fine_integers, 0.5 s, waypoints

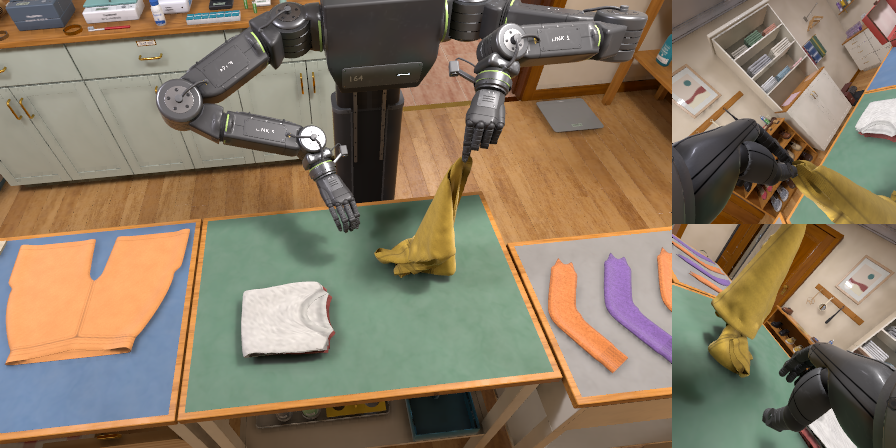R 408 -118 902, 31 14 -94, 86 39 34, 44, tips 13 11 104, 18 67 105, 3 68 105, -10 68 102, -24 70 91. L 480 102 1143, 31 -15 -94, -85 39 -35, 0, tips 14 -34 105, 15 -47 106, 5 -38 53, -9 -36 47, -18 -35 43. Base. Camera 1080 -178 1695, -64 3 -77, 9 99 -4
40844,-11784,90158,15850,24504,4302,4370,1257,1136,10426,1765,6744,10509,341,6788,10489,-1038,6821,10228,-2359,7017,9145,48032,10211,114286,-15749,24629,-4445,0,1377,-3421,10518,1526,-4651,10649,540,-3796,5264,-853,-3630,4705,-1847,-3539,4270,0,0,0

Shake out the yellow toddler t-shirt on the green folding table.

40843,-11774,90157,15857,24508,4314,4365,1271,1130,10426,1763,6719,10550,342,6782,10487,-1041,6813,10226,-2357,7019,9144,48026,10222,114284,-15753,24630,-4445,0,1355,-4793,10030,1629,-3115,10050,541,-3749,5279,-896,-3580,4665,-1819,-3537,4265,0,3,-1
